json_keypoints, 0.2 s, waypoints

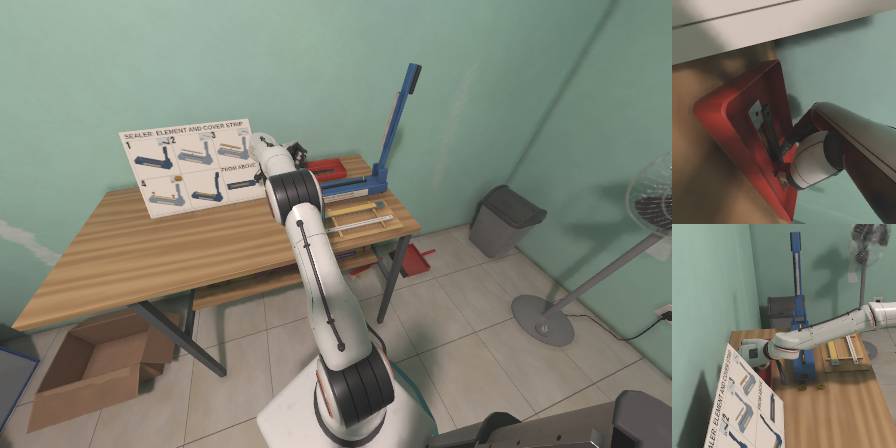R 771 -428 26, -30 -64 -71, 91 -42 0, 3, tips 21 49 176, 23 83 178, 9 64 89, -14 61 80, -31 59 73. Base. Camera 3 99 566, 53 -49 -69, -68 -73 0
{"arm": {"points": [807.0, -350.9, 110.4, 760.8, -423.1, 25.6, 781.4, -432.7, 25.6], "thumb": [20.9, 49.0, 176.3], "index": [23.0, 82.5, 177.5], "middle": [8.9, 63.6, 88.8], "ring": [-14.5, 60.6, 79.9], "little": [-31.0, 59.0, 72.8]}, "base": [0.0, 0.0, 0.000]}

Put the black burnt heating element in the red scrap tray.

{"arm": {"points": [806.7, -350.7, 110.2, 754.4, -420.6, 26.0, 786.8, -435.7, 25.9], "thumb": [22.8, 39.7, 176.3], "index": [21.3, 89.9, 177.7], "middle": [8.6, 63.6, 95.7], "ring": [-14.4, 57.5, 83.3], "little": [-29.8, 57.4, 76.4]}, "base": [-0.6, 0.3, 0.000]}
